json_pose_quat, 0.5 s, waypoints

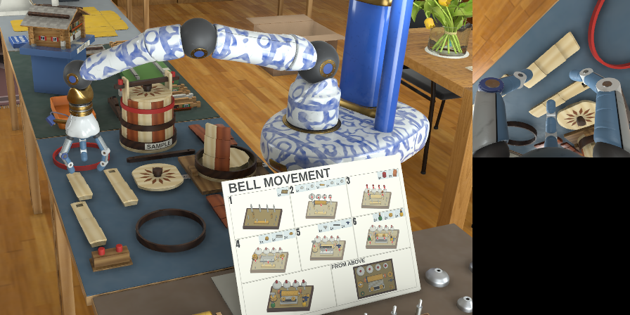R 548 -367 70, -1 0 -100, -100 -3 1, 68, tips 0 -42 146, 36 21 146, -37 21 146. Base. Camera 1388 1047 899, -63 -63 -44, -72 69 4
{"arm": {"position": [0.548, -0.367, 0.070], "rotation": [0.002, 0.717, -0.697, -0.005], "gripper": 0.068, "thumb": [0.000, -0.042, 0.146], "index": [0.036, 0.021, 0.146], "middle": [-0.037, 0.021, 0.146]}, "base": [0.000, 0.000, 0.000]}

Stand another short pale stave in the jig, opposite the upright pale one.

{"arm": {"position": [0.558, -0.374, 0.058], "rotation": [-0.003, 0.579, -0.815, 0.005]}}
